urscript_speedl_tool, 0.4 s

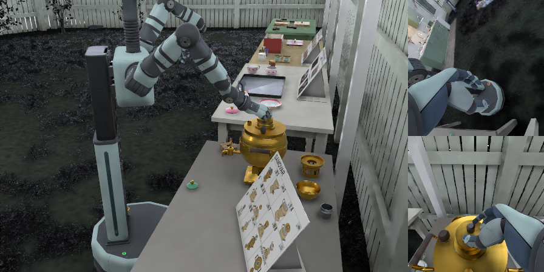R 258 604 1441, 41 68 61, 82 2 -57, 19, tips 13 17 104, 13 62 105, 5 36 62, -8 34 55. L -95 535 2100, 13 99 3, 97 -13 21, 35, tips 13 -15 104, 20 -63 105, 6 -63 106, -8 -33 55. Base. Camera 1611, 0 44 90, 100 0 0

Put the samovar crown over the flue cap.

speedl(in_tool([0.018, 0.000, -0.043, 0.00, 0.00, 0.00]), a=5) # right
rq_move(193) # right
set_thumb([0.000, 0.000, 0.000]) # right
set_index([0.000, 0.000, 0.000]) # right
set_middle([0.000, 0.000, 0.000]) # right
set_ring([0.000, 0.000, 0.000]) # right
speedl(in_tool([0.000, 0.000, 0.000, 0.00, 0.00, 0.00]), a=5) # left
rq_move(143) # left
set_thumb([0.000, 0.000, 0.000]) # left
set_index([0.000, 0.000, 0.000]) # left
set_middle([0.000, 0.000, 0.000]) # left
set_ring([0.000, 0.000, 0.000]) # left
set_base([0.000, 0.000, 0.000])
